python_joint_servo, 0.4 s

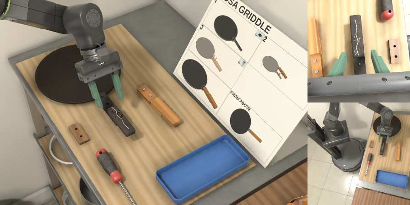R joints 22 39 89 -33 59 114, 462 -334 85, -21 -42 -88, -89 45 0, 52. Torso joints 418. Camera -215 -880 996, 58 35 -73, 52 -86 0
arm.servo_j([0.382, 0.676, 1.556, -0.581, 1.037, 1.995])
arm.gripper.move(0.052)
torso.move(0.418)

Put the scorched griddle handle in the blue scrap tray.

arm.servo_j([0.418, 0.703, 1.572, -0.604, 0.985, 1.995])
